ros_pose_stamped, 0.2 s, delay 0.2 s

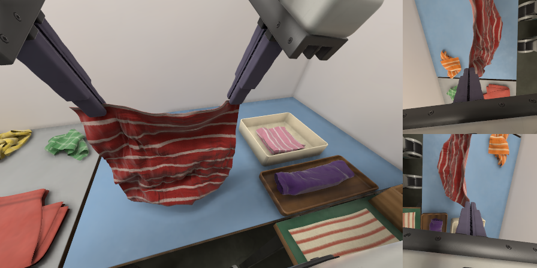R 369 -146 314, 37 10 -92, 93 -4 37, 2. L 376 84 324, 37 -2 -93, -93 3 -37, 2. Base. Head -15 42. Camera 150 -22 439, 72 -19 -67, -26 -97 0
right_pose: {position: {x: 0.3689, y: -0.1465, z: 0.3144}, orientation: {x: 0.702, y: 0.684, z: 0.170, w: 0.097}}
right_gripper: {position: 0.0016}
left_pose: {position: {x: 0.3764, y: 0.0840, z: 0.3240}, orientation: {x: -0.683, y: 0.706, z: -0.137, w: 0.129}}
left_gripper: {position: 0.0017}
base: {forward: 0.0000, left: 0.0000, turn_left: 0.000}
head: {pan: -0.263, tilt: 0.732}

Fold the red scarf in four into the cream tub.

right_pose: {position: {x: 0.3678, y: -0.1466, z: 0.3179}, orientation: {x: 0.703, y: 0.684, z: 0.170, w: 0.097}}
right_gripper: {position: 0.0000}
left_pose: {position: {x: 0.3746, y: 0.0833, z: 0.3277}, orientation: {x: -0.682, y: 0.706, z: -0.137, w: 0.134}}
left_gripper: {position: 0.0000}
head: {pan: -0.264, tilt: 0.732}
